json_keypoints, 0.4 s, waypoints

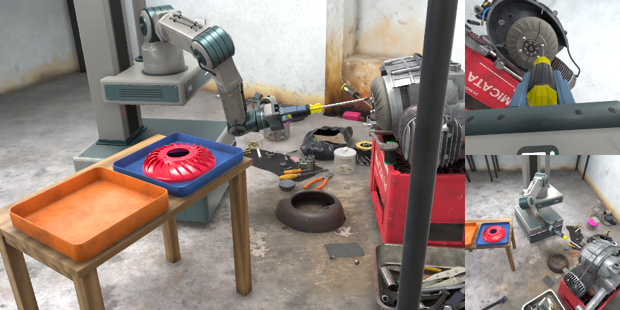R 555 -56 394, 98 13 18, -5 -67 74, 31. Base. Camera 746 -1588 952, -25 87 -42, 97 25 -6
{"arm": {"points": [437.5, -70.7, 372.6, 555.8, -38.5, 375.5, 553.3, -72.7, 413.0]}, "base": [0.0, 0.0, 0.000]}

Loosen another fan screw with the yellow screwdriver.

{"arm": {"points": [436.7, -68.1, 373.4, 550.8, -33.2, 398.0, 556.9, -73.4, 392.6]}, "base": [0.1, 0.0, 0.000]}
